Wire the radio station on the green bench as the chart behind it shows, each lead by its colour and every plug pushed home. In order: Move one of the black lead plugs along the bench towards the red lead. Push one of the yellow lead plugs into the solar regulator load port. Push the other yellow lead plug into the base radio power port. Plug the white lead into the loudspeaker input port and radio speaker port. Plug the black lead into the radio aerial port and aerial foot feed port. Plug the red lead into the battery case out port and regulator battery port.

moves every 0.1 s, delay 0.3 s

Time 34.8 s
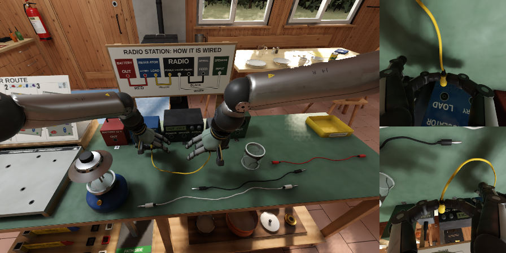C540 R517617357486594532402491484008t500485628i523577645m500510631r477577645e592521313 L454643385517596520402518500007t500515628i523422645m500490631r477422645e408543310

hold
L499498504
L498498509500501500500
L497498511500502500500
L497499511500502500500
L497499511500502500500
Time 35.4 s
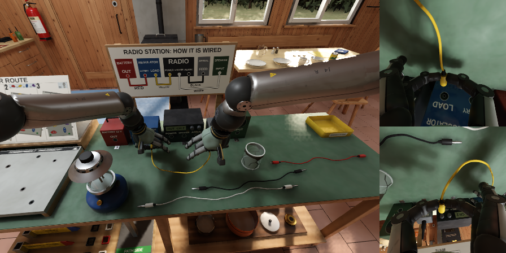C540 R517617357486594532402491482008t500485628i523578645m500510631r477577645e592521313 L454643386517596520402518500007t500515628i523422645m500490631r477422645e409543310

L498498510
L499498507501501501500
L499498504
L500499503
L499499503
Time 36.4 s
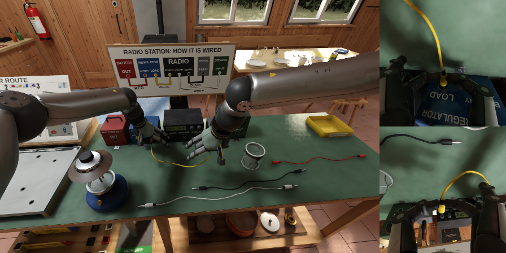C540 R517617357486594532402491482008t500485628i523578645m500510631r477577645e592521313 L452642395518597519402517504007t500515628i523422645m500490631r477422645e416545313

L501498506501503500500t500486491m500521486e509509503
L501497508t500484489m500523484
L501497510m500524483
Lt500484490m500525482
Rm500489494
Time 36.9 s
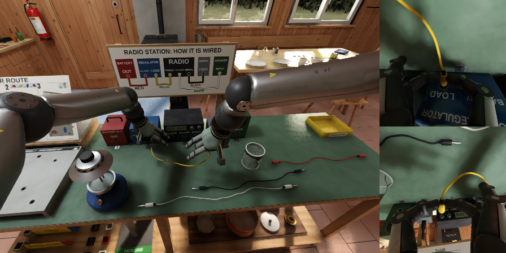C540 R517617358486594532402491482008t500485628i523578645m500510631r477577645e592521314 L452643397518597518402517510007t500515628i523422645m500490630r477422645e418547314

L501497508
hold
hold
hold
L501498501
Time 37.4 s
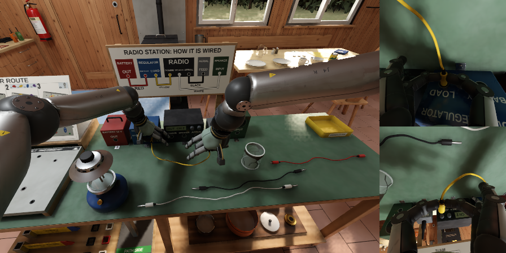C540 R517617358486594532402491482008t500485628i523578645m500510631r477577645e592521314 L452643398518597518402517510007t500515629i523422645m500491630r477422645e420549315

L501498497
L500499497500501499500
hold
hold
hold
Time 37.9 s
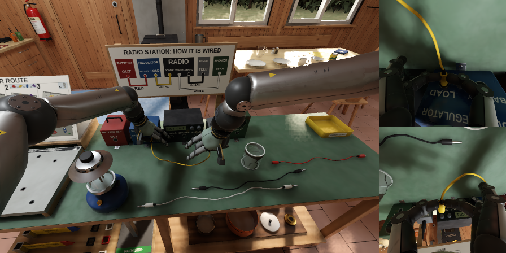C540 R517617358486594532402491482008t500485628i523578645m500510631r477577645e592521313 L452643398518596519402517510007t500515629i523422645m500491630r477422645e418548314

hold
R499500499 Lt500490494m500516490
R497500500 Lt500498499m500503499
R497500500 Lt500501500m500500501
R497500500 L500499498m500499500
R497501500 Lt500501499
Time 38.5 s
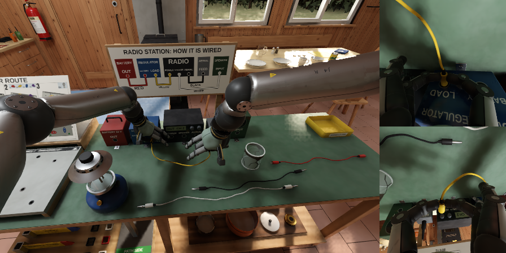C540 R517617357486594532402491482008t500485628i523578645m500510631r477577645e592521313 L452643397519596519402518510007t500515629i523422645m500491630r477422645e418548313

R497501500 Lm500500499
R497500500 Lt500504499i500498499m500496499r500498499
R497500500 L500498498t500508500i500489494m500490499r500489494
R497501500499500501500 L500492494t500508500i500483491m500489499r500486492
R496502501499500502500 L500483490t500504500i500485491m500493500r500482490
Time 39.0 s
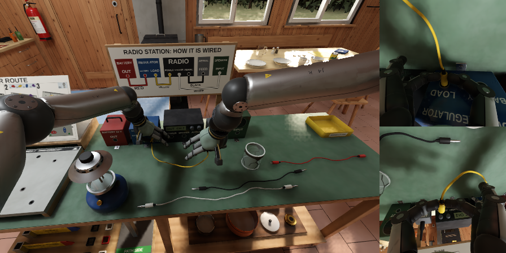C540 R515618358486594532402491482008t500485628i523578645m500510631r477577645e590521314 L452643397519596519402518511011t500517629i523422645m500489631r477422645e418548313

R486506506499500503500 L501472491t500499500i500488492m500498500r500486491
R474511512498499505500 L500463493i500490493r500489492
R465516516497499506500e475515515 L498460491500498501500
R460518519497500507500t500509494m500488493 L496462487500495502500i500495496r500496497
R457519520497500507500 L494466479500490502500
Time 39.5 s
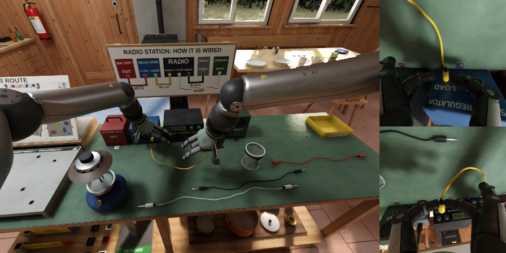C540 R511620360483594530402488482008t500485628i523578645m500510631r477577645e588523316 L452636394519596519402518511027t500524628i523406636m500479630r477404635e414543312

R457520520497499507500t500511493m500485492 L491472471500485503500r500499499
R460520519497499507500t500512492m500483490 L490475467501484504500e480480484
R464519519497500507500t500514491m500480488 L490476466501483504500
R473516519498500505500t500515490m500478486 L490477467501483504500r500498498
R481515519499500504500t500516489m500476484 L490476467501484504500r500497497
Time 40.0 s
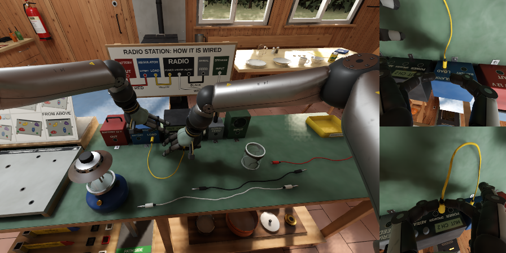C540 R490630370472593524405476482008t500485628i523578645m500510631r477577645e573534324 L450617385513597522401514496024t500522629i523398630m500480630r477398630e405530305

R489515520 L490476467501484504500e494481486
R495514521e480513502 L491476467500483504500e501473485
R499511518t500515490m500479486 L491476467500483504500e505468484
R500508513501500500500t500512492i500498501m500484491r500498501 L491476467501483504500e506470484
R500504506t500509494m500488494 L491477468501484504500e507472483
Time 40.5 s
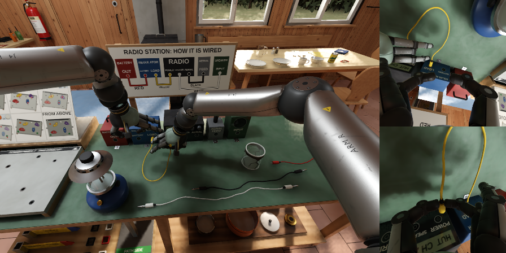C540 R476640381464591520407467483007t500485628i523578645m500510630r477577645e560545327 L444604367498596527406508466024t500522629i523398630m500480630r477399631e396520295

R501501502t500508495i500499500m500490495r500499501 L490477467500483504500e511469480
L491477468500483504500e512471480
Ri500501499m500489494r500501500 L491478469501484504500e512474481
L493482475500487504500e512478484
L495487482500491503500e509486490
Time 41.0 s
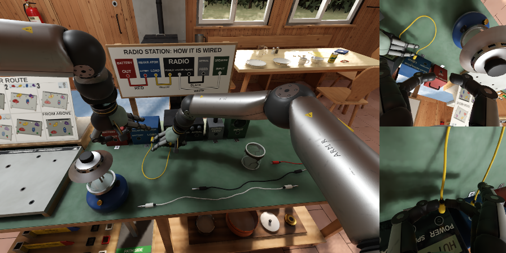C540 R475645388464591520407467483008t500485628i523576646m500510631r477576646e554549328 L438592350483595525422503438024t500522629i523398630m500480630r477400631e398502284

L498493491
hold
hold
hold
L501499498
